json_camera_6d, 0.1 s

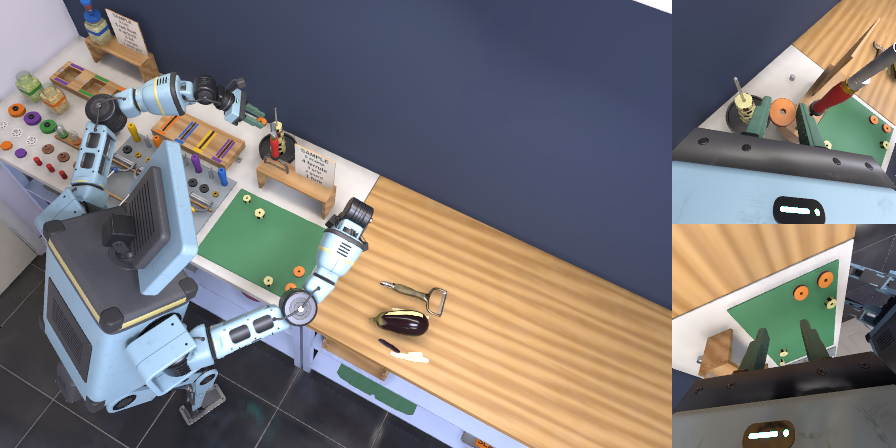R -26 54 1610, -42 41 81, -52 62 -58, 44. L -254 -348 1709, 73 33 60, 2 87 -50, 36. Base. Camera 1612, 5 -49 -87
{"right": {"position": [-0.026, 0.054, 1.610], "rotation": [0.745, 0.665, 0.045, -0.522, 0.624, -0.582], "gripper": 0.044}, "left": {"position": [-0.254, -0.348, 1.709], "rotation": [0.684, -0.379, -0.623, 0.024, 0.866, -0.500], "gripper": 0.036}, "base": [0.000, 0.000, 0.000]}

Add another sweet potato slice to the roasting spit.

{"right": {"position": [-0.026, 0.054, 1.609], "rotation": [0.745, 0.665, 0.046, -0.521, 0.624, -0.582], "gripper": 0.044}, "left": {"position": [-0.232, -0.388, 1.731], "rotation": [0.683, -0.393, -0.616, 0.061, 0.871, -0.488], "gripper": 0.030}, "base": [0.000, 0.000, 0.000]}
